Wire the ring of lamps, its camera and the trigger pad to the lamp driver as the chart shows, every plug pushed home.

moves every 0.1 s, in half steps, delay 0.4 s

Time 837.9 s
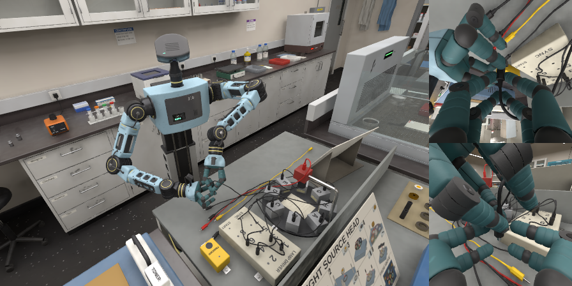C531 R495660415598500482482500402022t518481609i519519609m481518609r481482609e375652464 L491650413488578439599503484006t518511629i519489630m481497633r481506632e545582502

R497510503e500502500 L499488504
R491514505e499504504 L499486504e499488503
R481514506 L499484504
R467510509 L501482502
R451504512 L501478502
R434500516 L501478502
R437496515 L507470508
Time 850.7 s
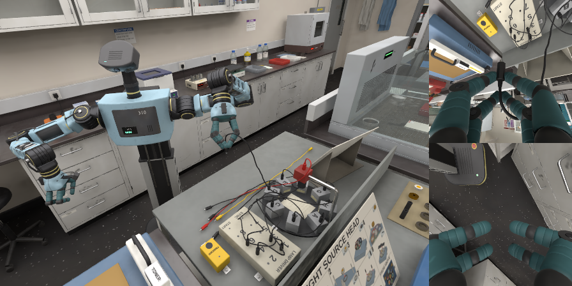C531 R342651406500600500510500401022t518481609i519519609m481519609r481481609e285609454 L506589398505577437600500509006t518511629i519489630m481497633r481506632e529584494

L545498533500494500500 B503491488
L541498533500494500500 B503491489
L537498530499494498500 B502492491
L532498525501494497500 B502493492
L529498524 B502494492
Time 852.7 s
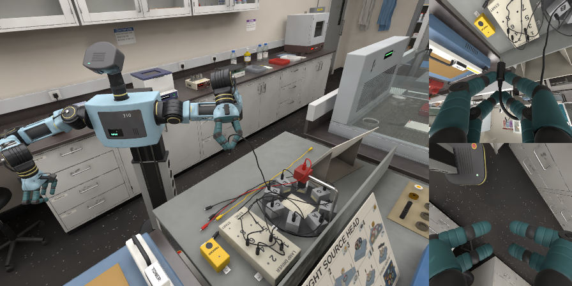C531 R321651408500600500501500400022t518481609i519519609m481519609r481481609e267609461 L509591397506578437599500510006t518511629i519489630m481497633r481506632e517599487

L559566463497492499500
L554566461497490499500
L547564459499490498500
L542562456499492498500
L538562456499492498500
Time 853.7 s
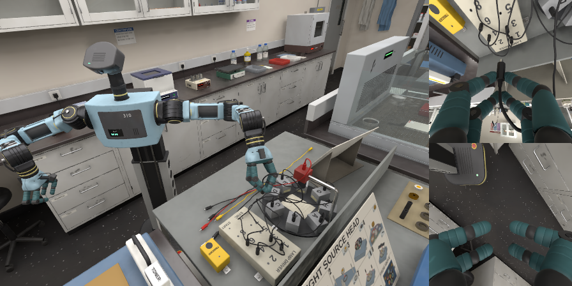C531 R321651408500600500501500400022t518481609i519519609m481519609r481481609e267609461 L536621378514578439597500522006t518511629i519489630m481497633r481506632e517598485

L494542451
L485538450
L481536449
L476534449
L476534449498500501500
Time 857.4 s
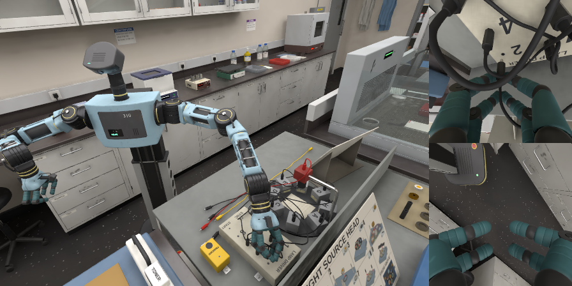C531 R321651408500600500501500400022t518481609i519519609m481519609r481481609e267609461 L536662348513577437596505526006t518511629i519489630m481497633r481506632e508596453

L498510501
L499512503
L500510500499500498500
L499506496
L500504494
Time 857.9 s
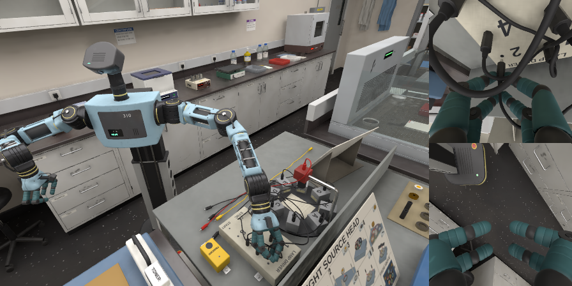C531 R321651408500600500501500400022t518481609i519519609m481519609r481481609e267609461 L536663348514577437596505526006t518511629i519489630m481497633r481506632e508597453

L500504494
L501506496
L501504496
L499504498
L500506500
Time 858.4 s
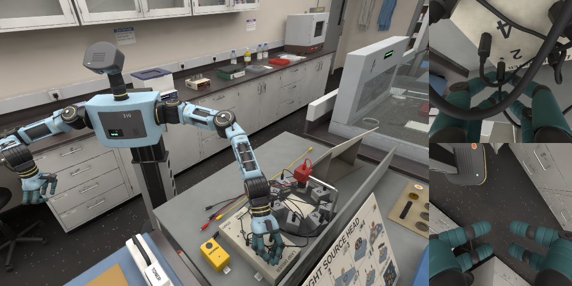C531 R321651408500600500501500400022t518481609i519519609m481519609r481481609e267609461 L536665347514576437596504526006t518511629i519489630m481497633r481506632e507598452

L499508503
L499508503
L499508504
L499508504
hold
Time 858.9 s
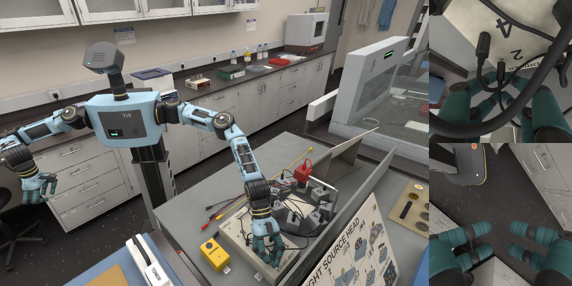C531 R321651408500600500501500400022t518481609i519519609m481519609r481481609e267609461 L537666346514576437596504526006t518511629i519489630m481497633r481506632e506599450

hold
L501506502
hold
hold
L501510502
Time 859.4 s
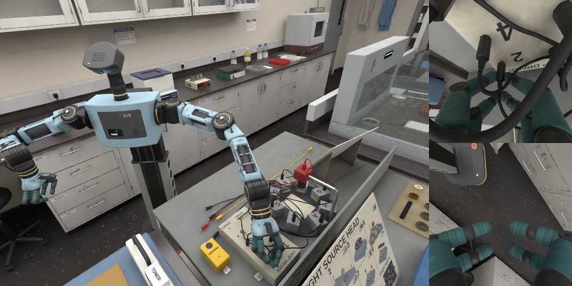C531 R321651408500600500501500400022t518481609i519519609m481519609r481481609e267609461 L536667346514576437596504526006t518511629i519489630m481497633r481506632e506599450

L502516499
L502520499
L502522499
L503522501
L502516499
L501510502
L501504502
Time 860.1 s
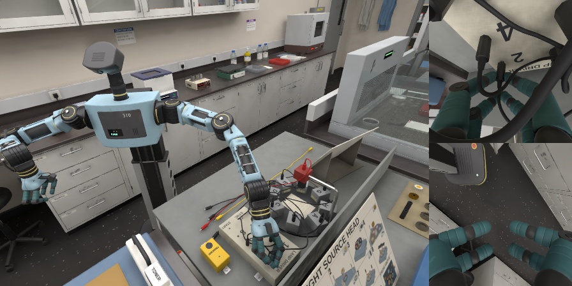C531 R321651408500600500501500400022t518481609i519519609m481519609r481481609e268609461 L536667346514576437596504526006t518511629i519489630m481497633r481506632e506600449

L501500502
L501496504
L501494504
hold
L499494503
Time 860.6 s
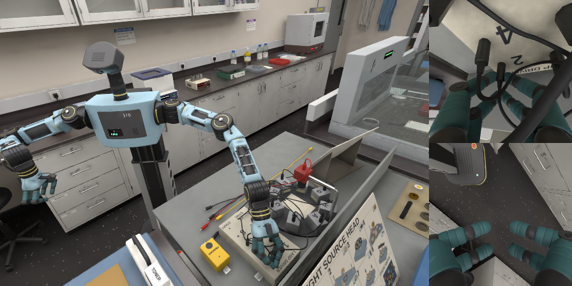C531 R321651408500600500501500400022t518481609i519519609m481519609r481481609e268609461 L537668346514577437596504526006t518511629i519489630m481497633r481506632e506600449

hold
hold
L499496503t500478487i500537474m500540466r500462468
Lt500488494i500525485m500526480r500474482
L499498503t500509501i500498498m500494496r500505497
Lt500524502i500477501m500471499r500528500
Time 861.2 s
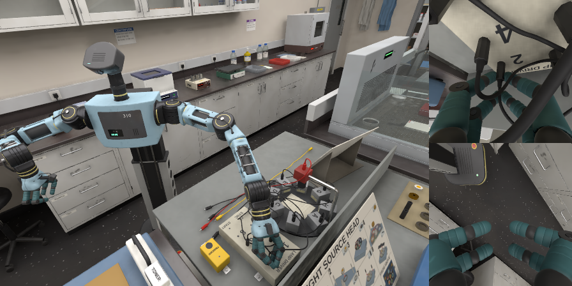C531 R321651408500600500501500400022t518481609i519519609m481519609r481481609e267609461 L537668346514577437596504526006t519511629i519489630m481497633r481506632e506600450

L499498504t500526502i500472501m500468500r500531500
Lt500519501i500475501
Li500489500
Li500497500
hold
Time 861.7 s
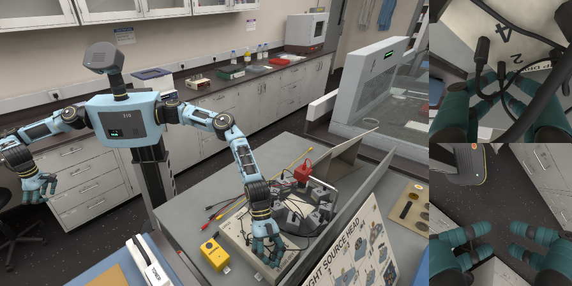C531 R321651408500600500501500400022t518481609i519519609m481519609r481481609e267609461 L537668346514576437596504526019t519520630i519484630m481490630r481512630e506600450

hold
Lm500499500
hold
L496498508
L494496513t500499500e504488507
L492494520
L488490527
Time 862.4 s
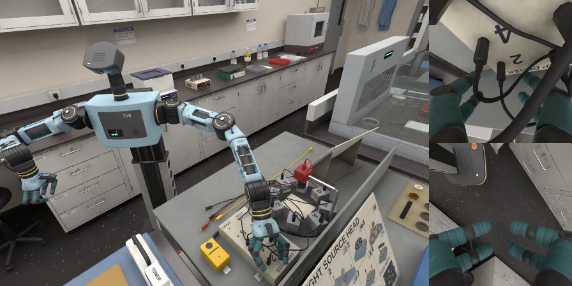C531 R321651408500600500501500400022t518481609i519519609m481519609r481481609e267609461 L537668346514576437596504526060t519539631i519463631m481463631r481537631e506600450

L488486534
L488478538
L488470540t500499499
L490462539
L492452539t500499500
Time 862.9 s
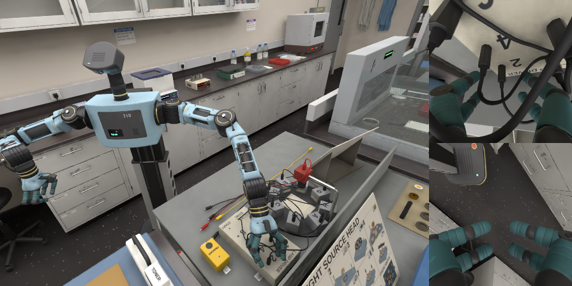C531 R321651408500600500501500400022t518481609i519519609m481519609r481481609e267609461 L535667350514576437596504526059t519538631i519463631m481463631r481537631e508598453

L492444539
L494434538
L495430535
L498448524
hold
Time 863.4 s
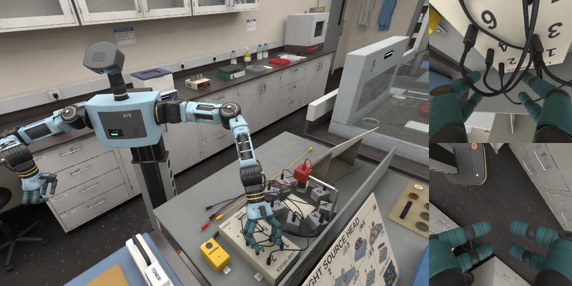C531 R321651408500600500501500400022t518481609i519519609m481519609r481481609e267609461 L534659358515576437596503527058t519537631i519463631m481463631r481537631e513595464

hold
hold
hold
R540504512500504500500 L497484510t500494500i500506500m500506500r500494500
R580510524500510500500 L495468516t500488500i500512500m500512500r500488500
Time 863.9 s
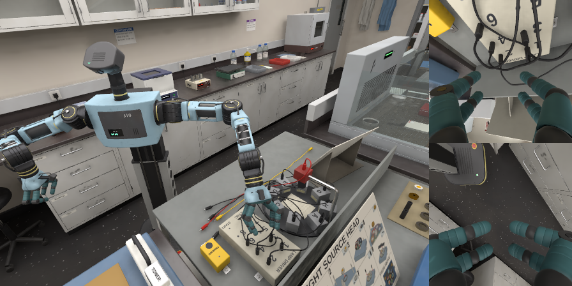C531 R321651408500600500501500400022t518481609i519519609m481519609r481481609e267609461 L533649364514576437596504526058t519537631i519463631m481463631r481537631e516595474

R609512529500512500500 L494448521t500488500i500512500m500512500r500488500
R616512530500514500500e552538428 L496434525t500489500i500512500m500512500r500488500
R618514530499514498500e557520424 L493422530t500495500i500506500m500506500r500495500
R616514530497514499500e558506423 L487418536t500496500i500506500m500505500r500495500
R613514529499512498500e566494421 L454428532500508500500t500497499i500504499m500504499r500496499
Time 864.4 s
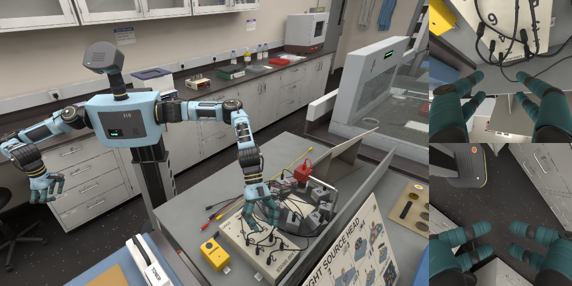C531 R332652411500600500496500400022t518481609i519519609m481519609r481481609e272614454 L532644366514576437596504526039t519527631i519471631m481472631r481529631e516595476

R606512527499512498500e570490426 L420442527500516500500t500493498i500510497m500510497r500490497
R570508521e549492452 L396452523500520500500t500500501i500501500m500501500r500499500
R533504510499504498500 L388458523500522500500t500502501r500501501
R506500504 L385456522500524500500m500496501
L384458525502524499500
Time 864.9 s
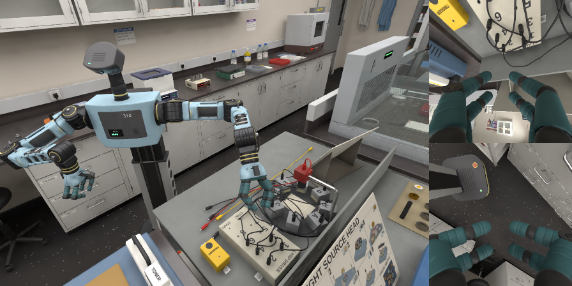C531 R357655417499600500486500401022t518481609i519519609m481519609r481481609e283617440 L527629371513576436597504524023t519519631i519480631m481480631r481521631e517596482

L383462523502524499500
L385466522500524500500
L385472522500526500500
L384476525500526500500
L380482526502526499500
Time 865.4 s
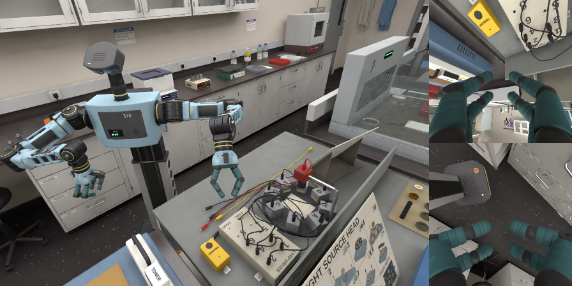C531 R363656419500600500484500401022t518481609i519519609m481519609r481481609e290616434 L503619376503576435600502508023t519520631i519481631m481480631r481520631e517597484

L377486525503526501500
L379488524501524502500
L379490524500524500500
L380490526500526500500e487466456
L380490526500526500500
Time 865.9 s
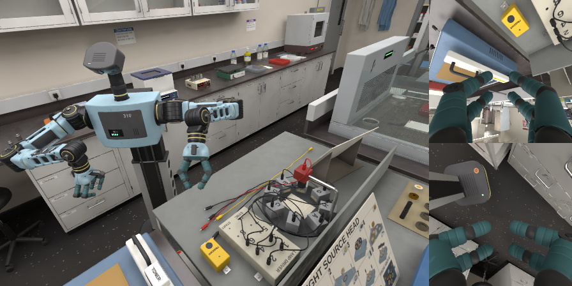C531 R363656418500600500484500401022t518481609i519519609m481519609r481481609e290616434 L474614381491576436599501487023t519520631i519481631m481480631r481520631e517593479

L382488525500526500500
L380490526502526499500
L380490526503526501500
L380492526501526502500
L380494526500524500500e457454434
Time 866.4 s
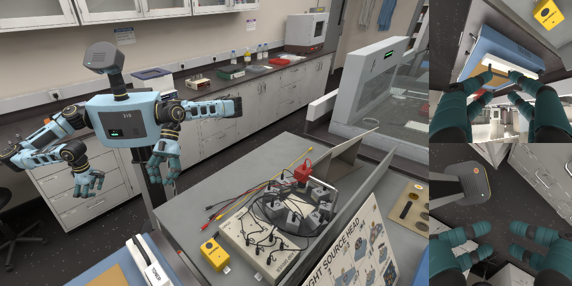C531 R363656418500600500484500401022t518481609i519519609m481519609r481481609e290615434 L449612385480576439596501470023t519520631i519480631m481480631r481520631e515588471

L380498526500524500500e450454434
L382506525500524500500e444458434
L384516525501526502500e440470436
L386526526500526500500e436476435
L393528526500524500500e435482440
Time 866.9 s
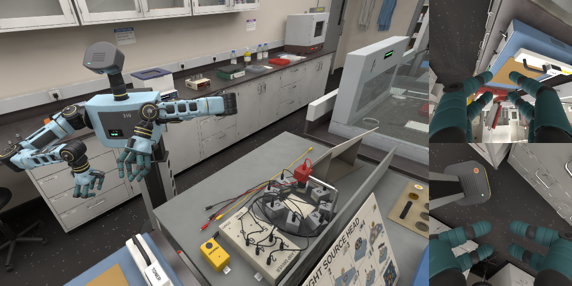C531 R363656418500600500484500401022t518481609i519519609m481519609r481481609e290615434 L423610390470577444588500453023t519520631i519480631m481480631r481520631e508578457

L426520519501516502500
L463510510
L489502506
hold
hold
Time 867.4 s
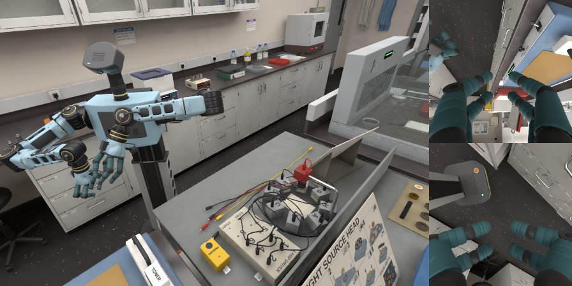C531 R363656418500600500484500401022t518481609i519519609m481519609r481481609e290615434 L397614394461578450578499438023t519520631i519480631m481480631r481520631e494570442

hold
hold
hold
R496500501 L501502502
hold
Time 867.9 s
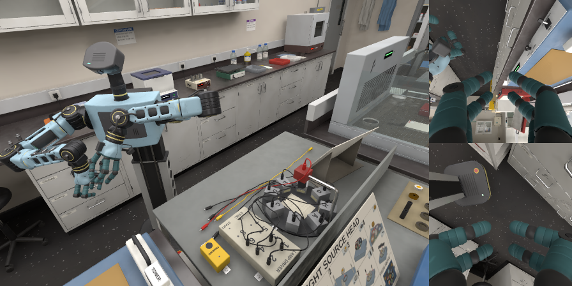C531 R363656419500600500484500401022t518481609i519519609m481519609r481481609e290615434 L395615395459577451577501436023t519520631i519480631m481480631r481520631e491570440

L501500502
hold
hold
B500501502
B500505510
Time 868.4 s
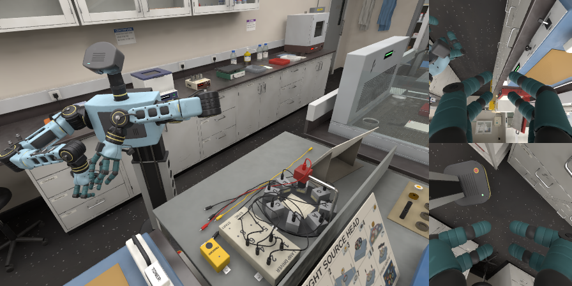C531 R363656418500600500484500401022t518481609i519519609m481519609r481481609e289615434 L394615395459577451577501436023t519520631i519480631m481480631r481520631e491570439

B499510522
B498516535
B498522546
B497527555
B496530563
B496532569
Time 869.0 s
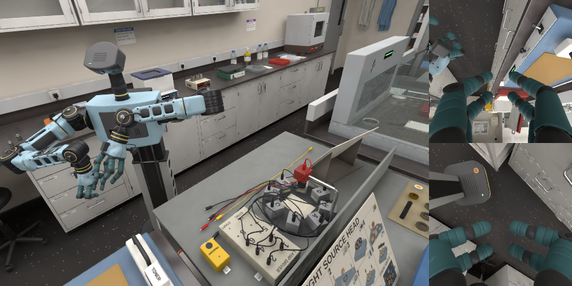C531 R371657417501600500490500401022t518481609i519519609m481519609r481481609e298615428 L404615396463577449581500441023t519520631i519480631m481480631r481520631e499570447

B495534573
B495535575
B495535575
B495535573
B496533569
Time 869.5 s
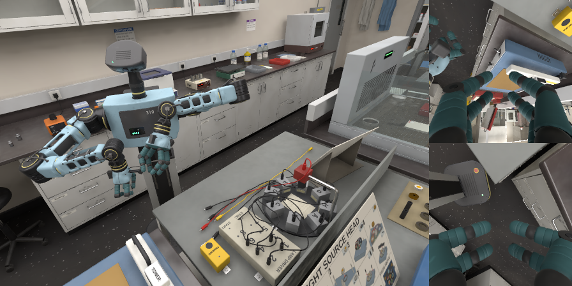C531 R406656418500600500512500401022t518481609i519519609m481519609r481481609e327615415 L443615404474577442592501460023t519520631i519480631m481480631r481520631e521570470

B497529562
B497525554
B497521544
B498516533
B499510522
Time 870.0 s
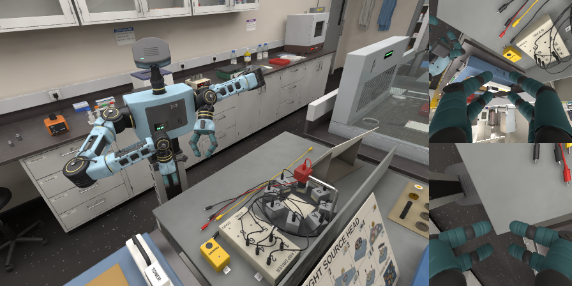C531 R448656430500600500538500408022t518481609i519519609m481519609r481481609e373615405 L487615428491577437599501487023t519520631i519480631m481480631r481520631e544570513

hold
hold
hold
hold
hold
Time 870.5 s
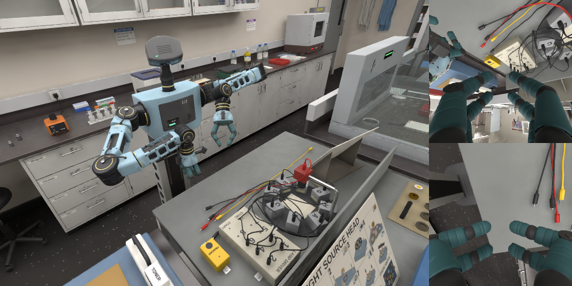C531 R466656440500600500550500414022t518481609i519519609m481519609r481481609e398615405 L505615443500577436600501500023t519520631i519480631m481480631r481520631e551570538

hold
R514526472 L503532508
R528554440 L505564509
R536572418500498500500 L505588509
R538576413 L508592510
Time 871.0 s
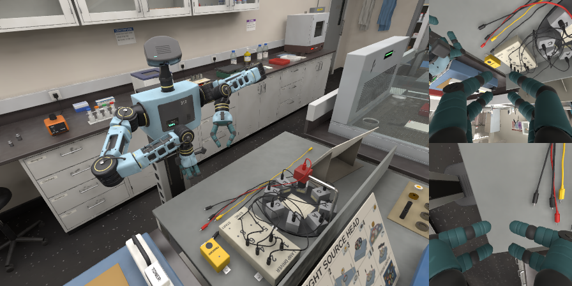C531 R465656440500600500550500414022t518481609i519519609m481519609r481481609e398615405 L504615442500577437600501500023t519520631i519480631m481480631r481520631e551570538

R538576413 L506592513e509536495
R536572418497498499500 L505584515502500499500
R524548445 L502556512
R510522473 L500526506
R502504493
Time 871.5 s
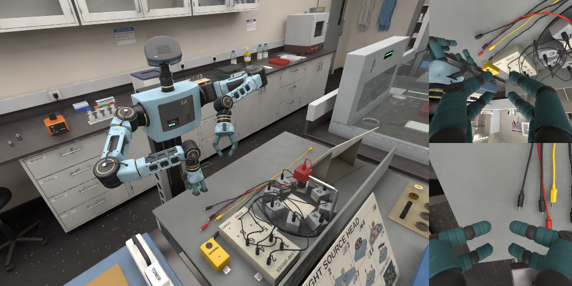C531 R472669425499600501551501414022t518481609i519519609m481519609r481481609e398618406 L506631443500577437600501500023t519520631i519480631m481480631r481520631e553577538

hold
hold
hold
hold
hold
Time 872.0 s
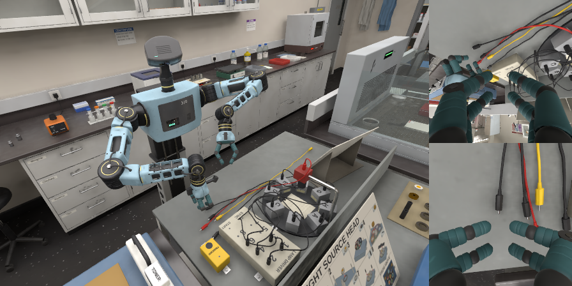C531 R476677416500600500552500414022t518481609i519519609m481519609r481481609e401621407 L507641445500578437600500500023t519520631i519480631m481480631r481520631e554581537

R501498504
hold
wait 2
R504520507500504500500
R509540514500510500500
R511548515500510500500
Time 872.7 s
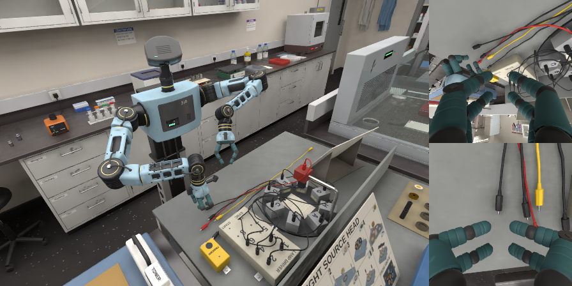C531 R477677416500600500552500414022t518481609i519519609m481519609r481481609e401621407 L507641445500578437600500500023t519520631i519480631m481480631r481520631e554581537

R511544513500508500500
R506538511499506498500
R502532506499504498500
R499526503
R498520501
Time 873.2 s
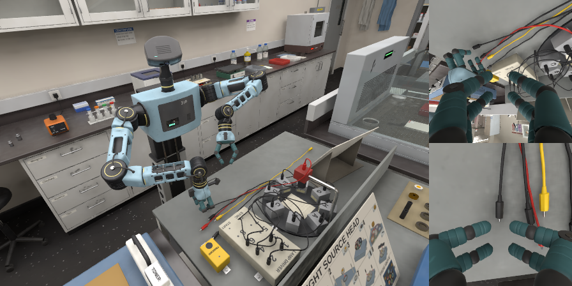C531 R478683418500600500548500412022t518481609i519519609m481519609r481481609e403623408 L507641445500578437600500500023t519520631i519480631m481480631r481520631e554581537

R498516501
R499512503
R499508503
hold
Ri500500501m500501501r500499501
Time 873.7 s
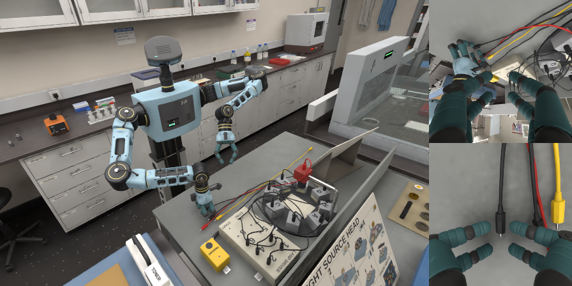C531 R479690419500600500545500411022t518481609i519519609m481519609r481481609e404626410 L507641445500578437600500500023t519520631i519480631m481480631r481520631e554581537

hold
Rt500499501
Rt500504501i500496501m500496501r500504501
hold
Rt500505500i500495500m500495500r500504500
Rt500505500i500495500m500495500r500505500
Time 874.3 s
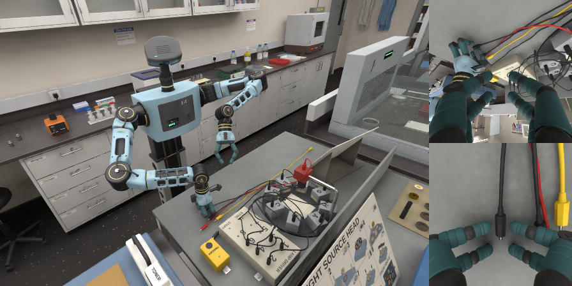C531 R479692419500600500545500411021t518481608i519519609m481519608r481482608e404627410 L507641445500578437600500500023t519520631i519480631m481480631r481520631e554581537

Rt500505500i500495500m500495500
Rt500499501i500501501m500496501r500504501
Rm500496501r500504501
Rm500495500r500505500
Rm500495500r500505500
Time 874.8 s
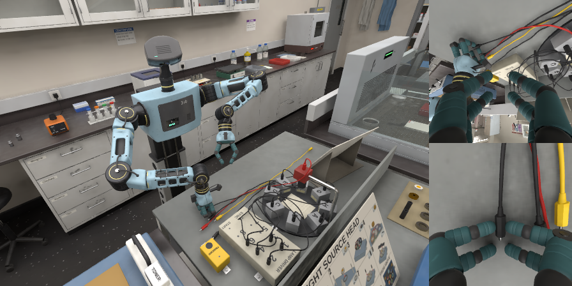C531 R479692419500600500545500411009t518488609i519513609m481512609r481488608e404627410 L507641445500578437600500500023t519520631i519480631m481480631r481520631e554581537

Rm500498500r500502500
Rt500503498i500495497m500497497r500503497
Rt500506496i500491494m500493494r500507494
Rt500508495i500488492m500490491r500510491
hold
hold
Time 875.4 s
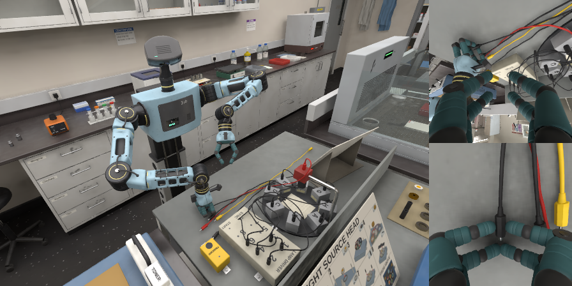C531 R479692419500600500545500411011t518487609i519514609m481506609r481493609e404627410 L507641445500578437600500500023t519520631i519480631m481480631r481520631e554581537

R498490501m500491493r500509493e503490495
R498480501
R499472503501500497500
R501468504502502493500
R503464503503504484500
R506462504505506477500
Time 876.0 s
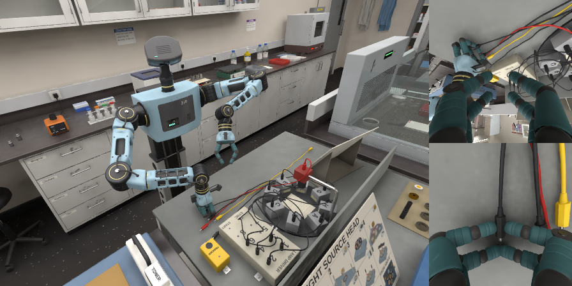C531 R479692419500600500545500411007t518488607i519512607m481505607r481495607e404627410 L507641445500578437600500500023t519520631i519480631m481480631r481520631e554581537

R508462506508508468500
R509464508509508463500
R511464509509508459500
R513466508509510459500
R516468509509510459500
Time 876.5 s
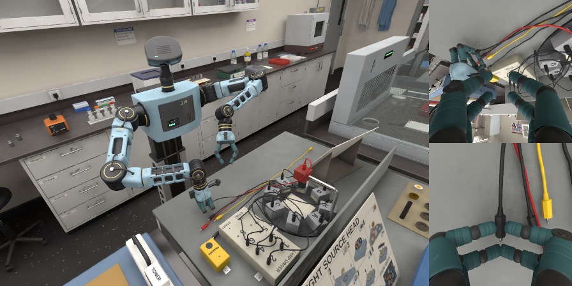C531 R480684419509600502543498410007t518488607i519512607m481505607r481495607e400624408 L507641445500578437600500500023t519520631i519480631m481480631r481520631e554581537

R518470509509510459500
R518472509511510458500
R518472509511510456500
R518472509509508457500
R518472511509508457500
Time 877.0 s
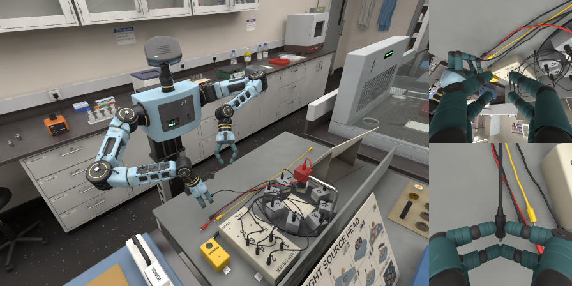C531 R484676421538592507535492407007t518488607i519512607m481505607r481495607e387624409 L507641445500578437600500500023t519520631i519480631m481480631r481520631e554581537

R520472510509510459500
R522474509509510459500
R525478513509510457500
R528482514509510457500
R533488516509510457500
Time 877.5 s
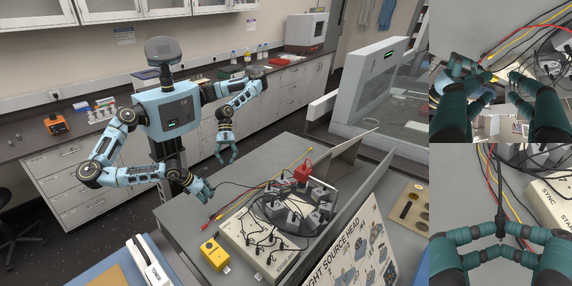C531 R489670423566574510525490404007t518488607i519512607m481505607r481495607e376624412 L507641445500578437600500500023t519520631i519480631m481480631r481520631e554581537

R535490518509510457500
R538492519509508457500
R537492517509510459500
R537490517509510459500
R537492515509510459500
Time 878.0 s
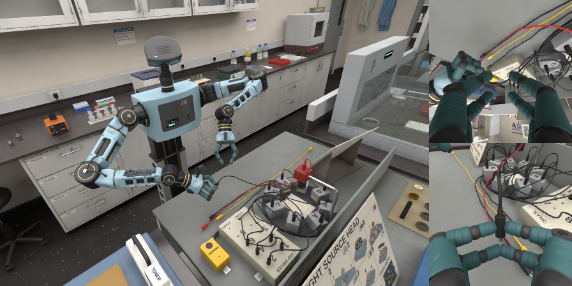C531 R496664425587548508514491401007t518488607i519512607m481505607r481495607e372629416 L507641445500578437600500500023t519520631i519480631m481480631r481520631e554581537

R539494516509510459500
R540494518509510463500
R528496514504508475500
R513498508
hold
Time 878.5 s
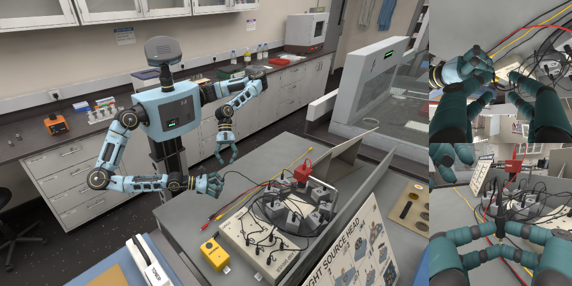C531 R505661429598517505505496400007t518489607i519512607m481505607r481495607e375643426 L507641445500578437600500500023t519520631i519480631m481480631r481520631e554581537

hold
hold
hold
hold
hold
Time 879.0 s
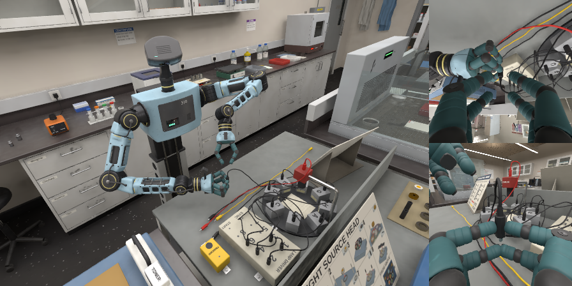C531 R511660431600500500500500400007t518489607i519512607m481505607r481495607e380652435 L507641445500578437600500500023t519520631i519480631m481480631r481520631e554581537

hold
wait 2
L499510484499500503500
L501520466497500505500
L502526455496500508500
L501526453496500508500
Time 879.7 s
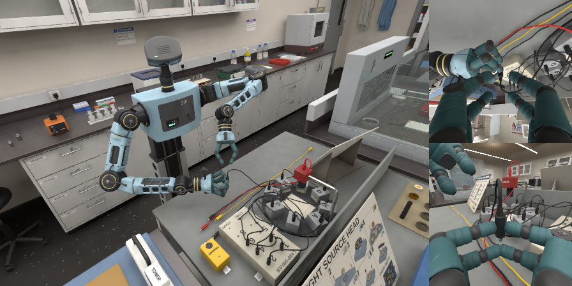C531 R511661431600500500500500400007t518489607i519512607m481505607r481495607e380652435 L507641445500578437600500500023t519520631i519480631m481480631r481520631e554581537

L499522458496500508500
L499518465
L499516471
L497514473
L496512476
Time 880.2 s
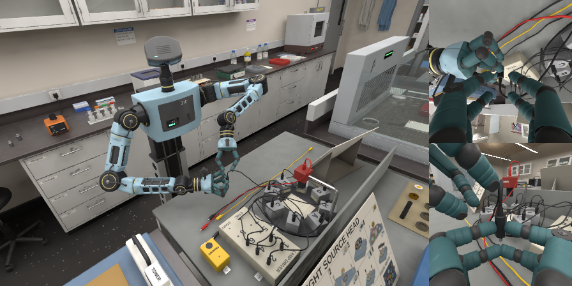C531 R511661430600500500500500400007t518489607i519512607m481505607r481495607e380652435 L507645436496577436600505500023t519520631i519480631m481480631r481520631e554584532

L497510478
hold
L498502494
hold
hold
